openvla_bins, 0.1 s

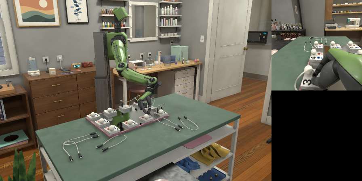R 70 133 1336, 21 93 -30, -90 5 -44, 0, tips 16 36 124, 16 56 125, 6 45 63, -10 43 56. Base. Camera 1415, -2 -96 -29

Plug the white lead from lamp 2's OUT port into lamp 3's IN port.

128 128 128 128 128 128 0 128 128 128 128 128 128 128 128 128 128 128 128 128 128 128
